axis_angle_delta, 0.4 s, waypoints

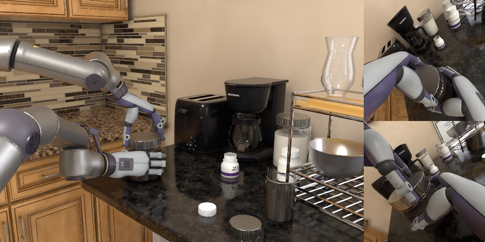R 568 343 55, 50 80 -34, 85 -53 1, 106, tips 16 -9 136, 29 115 135, 6 112 138, -17 110 135. L 570 340 121, 2 1 -100, -99 -11 -2, 99, tips 18 3 138, 28 -112 138, 5 -113 138, -17 -107 134. Camera 253 -624 413, 41 88 -23, 91 -42 0

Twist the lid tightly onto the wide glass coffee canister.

right position: 0.0 0.4 -0.1; rotation: 0.16 0.20 0.97 1.7; gripper: 9.1; thumb: -0.2 2.5 0.4; index: 0.4 -1.2 0.4; middle: -0.1 -1.7 0.1; ring: -0.3 -0.5 0.1
left position: -0.3 -0.2 -0.4; rotation: 0.00 0.05 -1.00 10.4; gripper: 8.5; thumb: -0.9 -2.8 0.1; index: 0.0 1.8 0.4; middle: 0.1 1.5 0.0; ring: 0.1 0.6 0.1
